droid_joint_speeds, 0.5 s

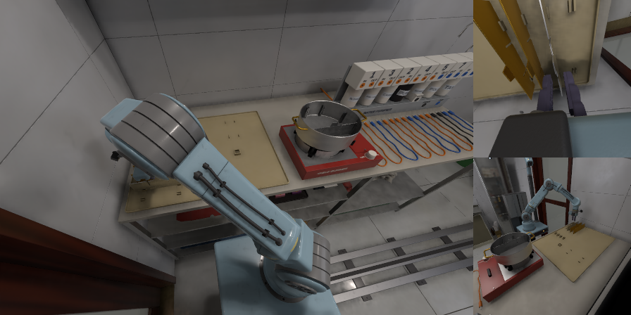R joints -60 39 -21 91 -1 62 107, 444 399 114, 0 0 -100, -100 1 0, 17. Torso joints 465. Base. Head -12 51. Camera 15 169 647, 62 -13 -77, -21 -98 0

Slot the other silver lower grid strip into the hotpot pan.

[0.00, 0.02, 0.01, 0.01, 0.02, -0.04, 0.00, 0.76, 0.000, 0.000, 0.000, 0.000, 0.00, 0.00]
